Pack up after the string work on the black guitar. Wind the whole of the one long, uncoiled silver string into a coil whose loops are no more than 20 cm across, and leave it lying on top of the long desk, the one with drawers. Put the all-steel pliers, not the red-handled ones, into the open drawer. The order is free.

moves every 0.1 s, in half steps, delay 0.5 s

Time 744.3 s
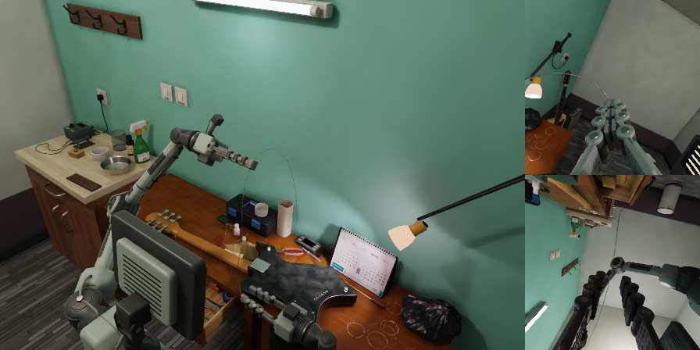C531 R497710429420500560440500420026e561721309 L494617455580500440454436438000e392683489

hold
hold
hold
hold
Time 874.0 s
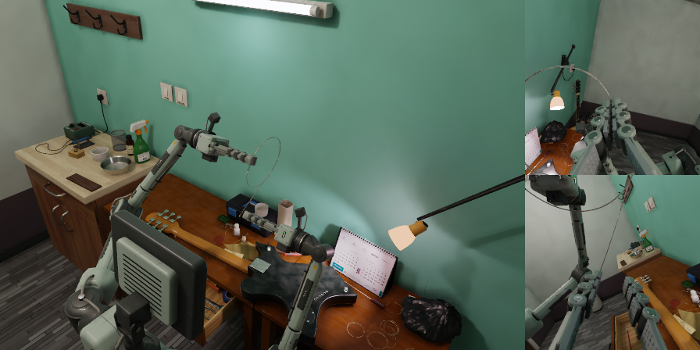C531 R501675473420500560547561564031e521746400 L493622469580500440446456428000e393687490

hold
hold
R500500500500500500500
hold
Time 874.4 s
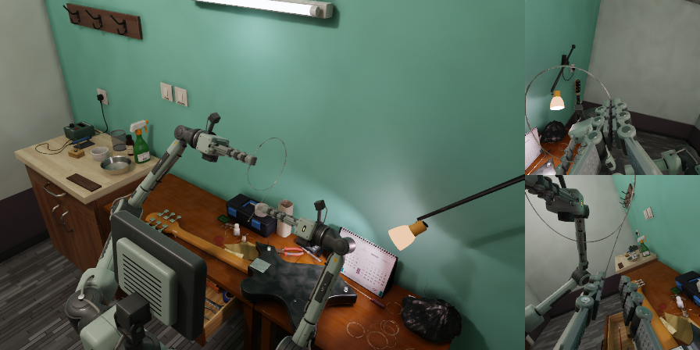C531 R512667474420500560548559565024e528737402 L494622469580500440446456428000e393687490

hold
hold
hold
hold
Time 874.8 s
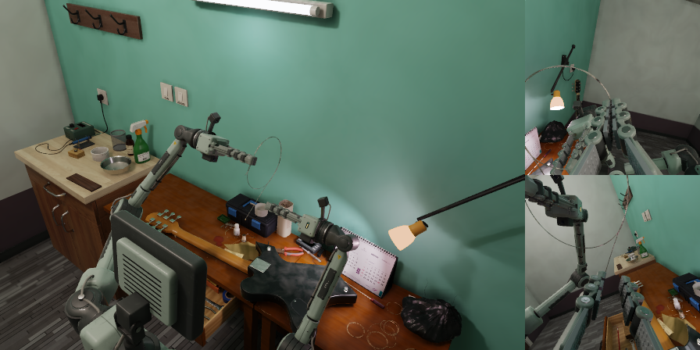C531 R512666475420500560548559565024e528736402 L494622469580500440446456428000e393688490

hold
hold
hold
hold
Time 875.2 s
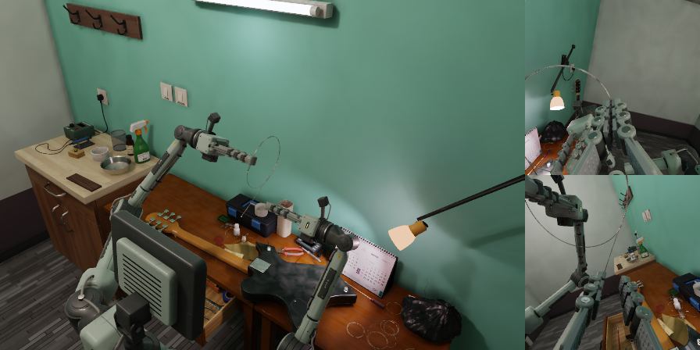C531 R512666475420500560548559565024e528736402 L493622469580500440446456428000e393687490

hold
hold
hold
hold
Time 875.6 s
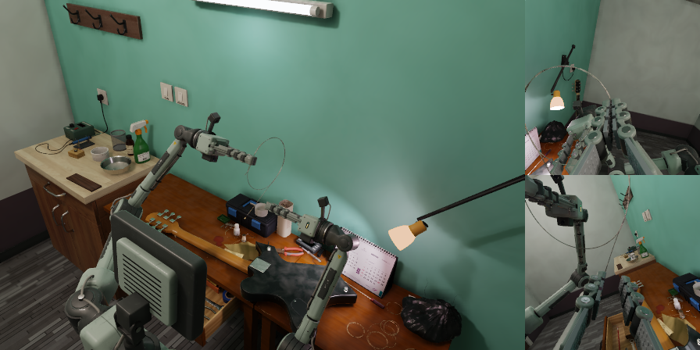C531 R512666475420500560548559565024e528736402 L493622469580500440446456428000e393687490

hold
hold
hold
hold
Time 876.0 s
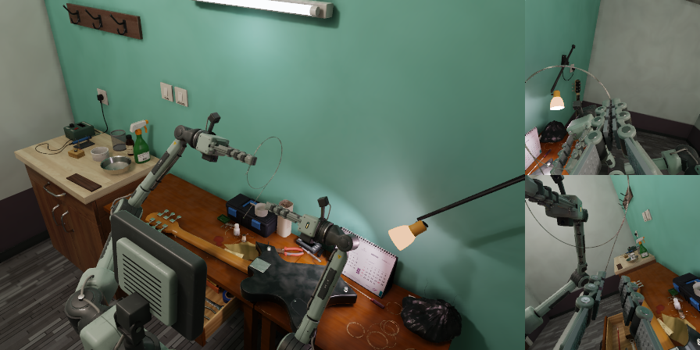C531 R512666475420500560548559565024e528736402 L493622469580500440446456428000e393687490

hold
hold
hold
hold
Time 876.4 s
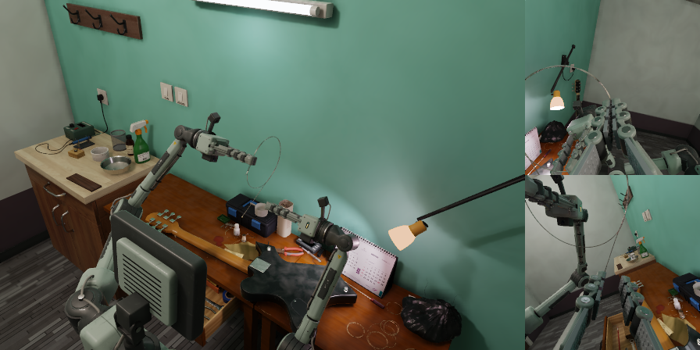C531 R512666475420500560548559565024e528736402 L493622469580500440446456428000e393687490

hold
hold
hold
hold
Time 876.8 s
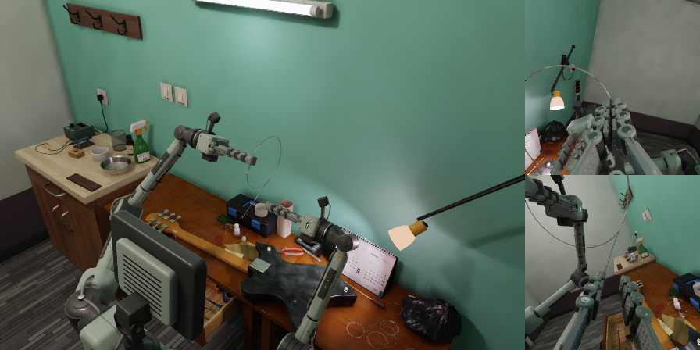C531 R512666475420500560548559565024e528736402 L493622469580500440446456428000e393687490

hold
hold
hold
hold
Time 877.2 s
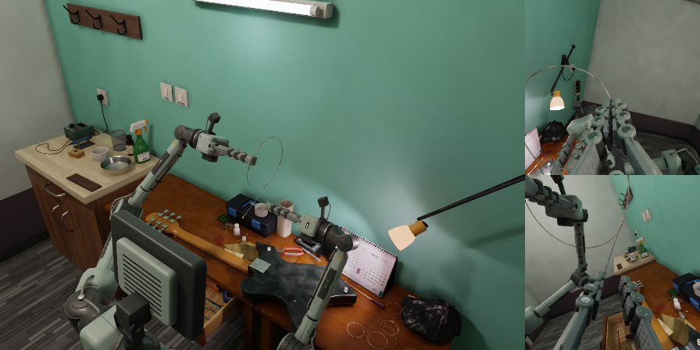C531 R512666475420500560548559565024e528736402 L493622469580500440446456428000e393687490

hold
hold
hold
hold
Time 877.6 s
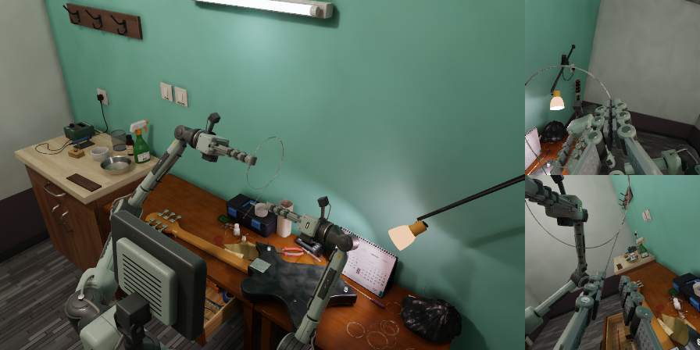C531 R512666475420500560548559565024e528736402 L493622469580500440446456428000e393687490

hold
R487498500500510513500
R474494499502518526500
R466492505503518528500
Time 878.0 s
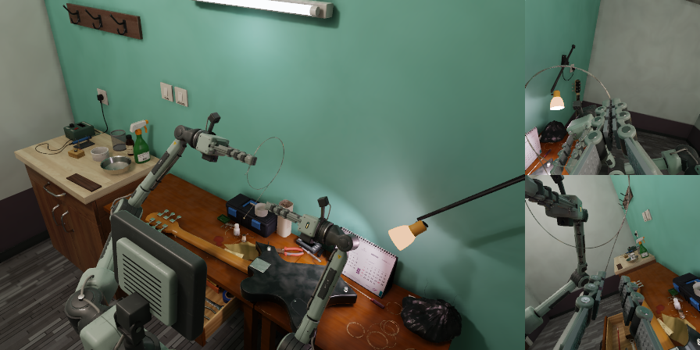C531 R512666475420500560548559565024e528736402 L493622469580500440446456428000e393687490

R465492514503514520500
R464492522501508512500e458516511
R468492527
R480494517
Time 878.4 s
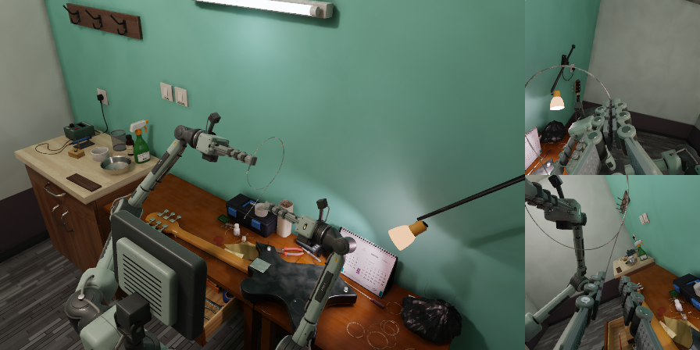C531 R510666475425492565547563562024e524742402 L493622469580500440446456428000e393688490

hold
hold
R500500500500500500476
hold
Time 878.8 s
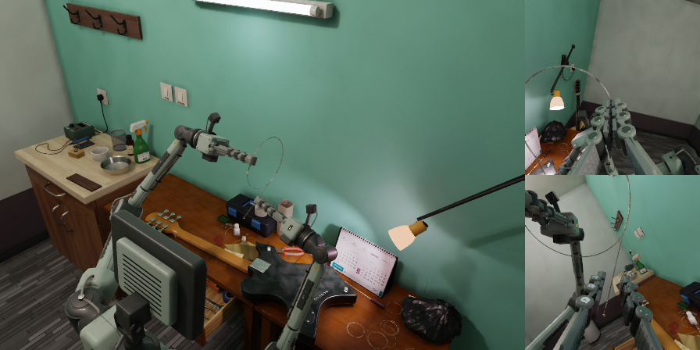C531 R502664479431484570545567559024e515746403 L493621469580500440446456428000e393687490

hold
hold
hold
hold
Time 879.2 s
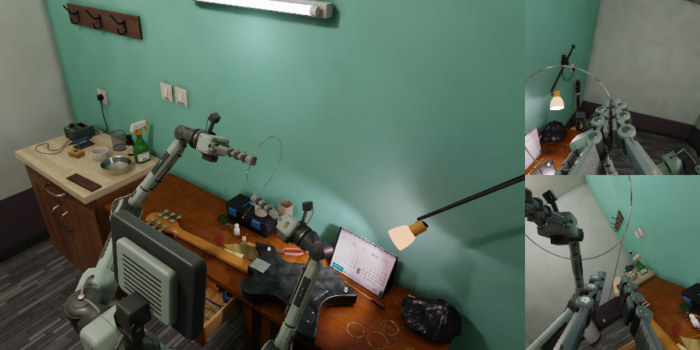C531 R502663480431484570545567559024e515746404 L493622469580500440446456428000e393687490

hold
hold
hold
hold
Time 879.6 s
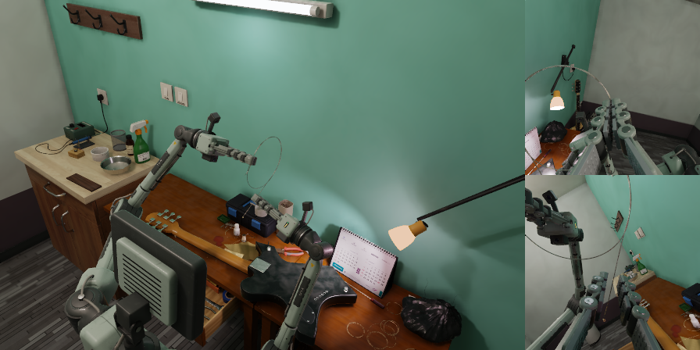C531 R502663480431484570545567559006e515746404 L493622469580500440446456428000e393687490

hold
hold
hold
hold
